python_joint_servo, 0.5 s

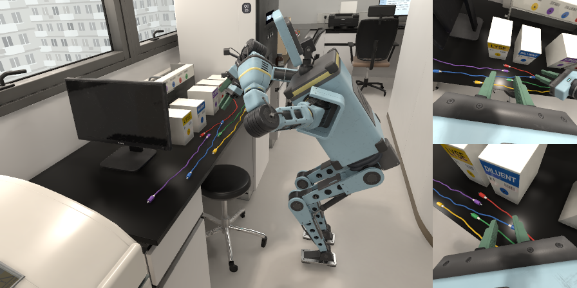R joints 128 9 -76 99 66 -78 49, 545 107 956, 49 42 -77, 65 -76 0, 33. L joints 140 62 -52 122 89 -106 53, 467 298 1117, 66 -5 -75, -8 -100 0, 38. Torso joints 275. Base. Camera 48 1521 1504, 32 -83 -45, -94 -33 -6
right.servo_j([2.243, 0.163, -1.320, 1.724, 1.145, -1.358, 0.858])
right.gripper.move(0.033)
left.servo_j([2.448, 1.074, -0.904, 2.134, 1.550, -1.856, 0.933])
left.gripper.move(0.038)
torso.move(0.275)
base.move(0.000, 0.000, 0.000)

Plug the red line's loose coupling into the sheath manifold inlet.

right.servo_j([2.243, 0.160, -1.321, 1.720, 1.145, -1.358, 0.857])
left.servo_j([2.446, 1.077, -0.903, 2.133, 1.550, -1.853, 0.930])
base.move(0.005, -0.016, 0.149)
